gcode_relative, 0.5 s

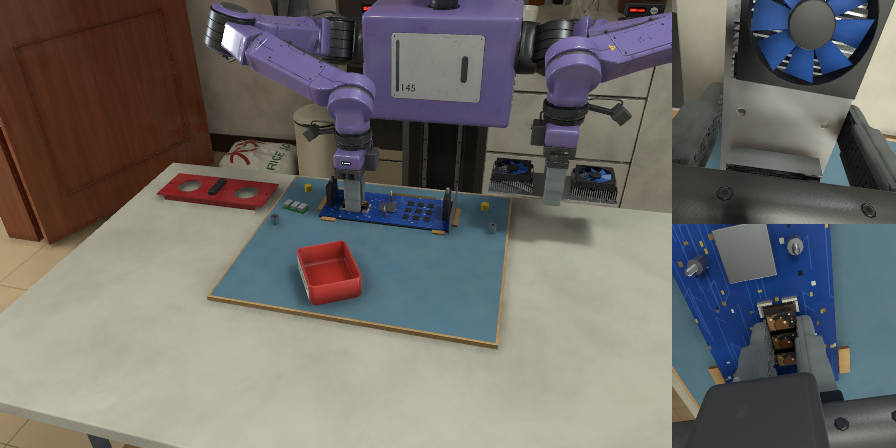R 451 -100 30, 0 0 -100, 100 0 0, 21. L 430 254 96, 0 0 -100, 100 -1 0, 86. Base. Camera 1385 177 610, -79 -27 -54, -29 95 -5

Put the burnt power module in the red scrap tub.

T1 G91 G1 X45.7 Y4.4 Z34.7 A2.4 B-0.2 C-11.8 S0.0
T2 G91 G1 X0.0 Y0.0 Z0.0 A0.0 B0.0 C0.0 S75.5
